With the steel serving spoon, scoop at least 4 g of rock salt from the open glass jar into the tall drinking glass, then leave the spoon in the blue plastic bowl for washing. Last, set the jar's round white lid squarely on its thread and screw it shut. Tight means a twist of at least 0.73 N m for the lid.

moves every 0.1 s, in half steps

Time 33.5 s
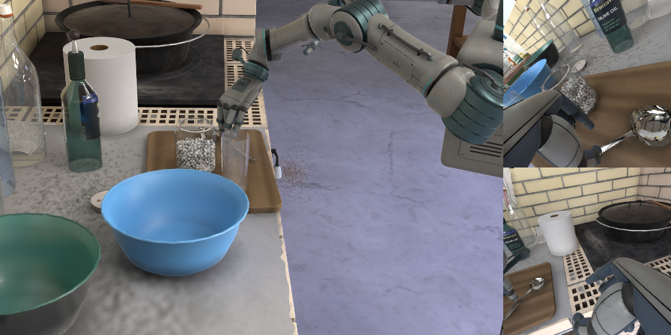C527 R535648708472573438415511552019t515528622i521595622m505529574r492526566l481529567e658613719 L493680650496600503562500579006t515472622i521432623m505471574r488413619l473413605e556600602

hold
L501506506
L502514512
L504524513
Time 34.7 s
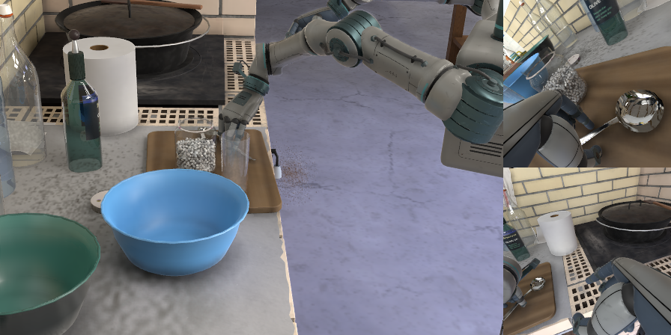C527 R535648708472573438415511552019t515528622i521595622m505529574r492526566l481529567e658613719 L494689653496600503562500579006t515472622i521432623m505471574r488413619l473413605e555608604

hold
Lt500493500i500506499
Lt500489500i500516496
Li500516496
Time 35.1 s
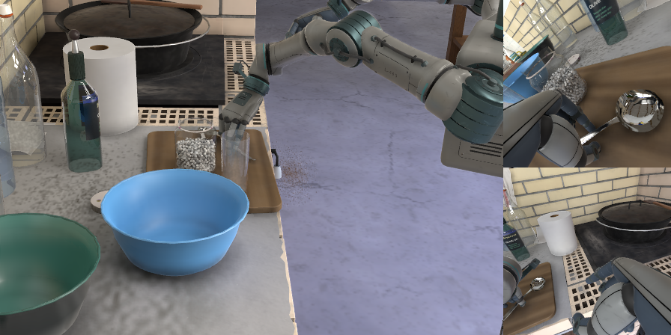C527 R535648708472573438415511552019t515528622i521595622m505529574r492526566l481529567e658613719 L494690653496600503562500579000t515465622i521443621m505471574r488413619l473413605e555608604

Li499513497
Lt500496500i499509497
Lt500494499i499512495
Lt500490498i499513494
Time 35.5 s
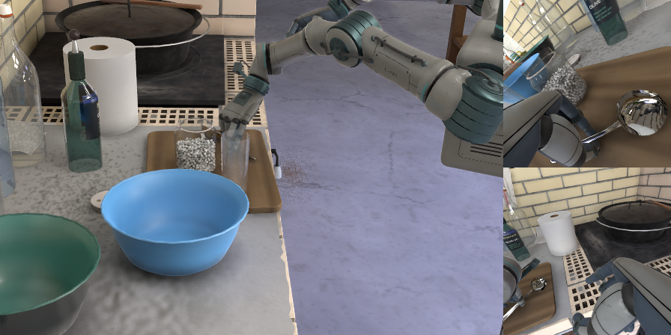C527 R535648708472573438415511552019t515528622i521595622m505529574r492526566l481529567e658613719 L494689653496600503562500579000t515464623i521452619m505471574r488413619l473413605e555608604

Lt500488497i499512494
Lt501485495i499511494
Lt502483493i500508495
Li500505497
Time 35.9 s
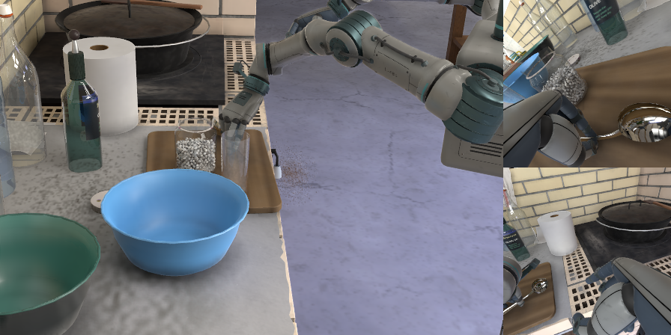C527 R535648709472573438415511552019t515528622i521595622m505529574r492526566l481529567e658613719 L494689653496600503562500579000t514462622i520455617m505470574r488413619l473413605e555608604

hold
Lt502503501i502495503
Lt501504501i500495502
Lt501503501i499494503
